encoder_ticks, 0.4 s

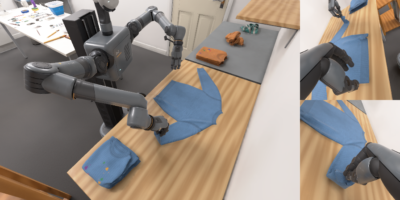R joints 22 118 -34 122 136 -37 -43, 460 -361 93, -1 0 -100, 68 73 0, 0, tips 13 43 123, 23 45 123, 6 54 126, -13 48 121. L joints 44 94 -37 137 115 -54 -28, 425 160 133, 0 0 -100, -20 98 0, 34, tips 17 -22 123, 26 -72 124, 6 -72 124, -15 -72 121. Torso joints 562. Camera 561 -737 733, -23 64 -73, 95 31 -3
2298,3393,1657,3440,3590,1631,1558,0,13,43,123,23,45,123,6,54,126,-13,48,121,2544,3118,1633,3607,3359,1429,1735,34,17,-22,123,26,-72,124,6,-72,124,-15,-72,121,562

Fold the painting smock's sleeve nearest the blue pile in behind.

2341,3280,1740,3408,3478,1500,1659,0,23,80,103,22,26,113,6,39,119,-12,48,120,2544,3118,1632,3606,3359,1429,1735,34,17,-22,123,25,-72,124,6,-72,124,-15,-71,121,562
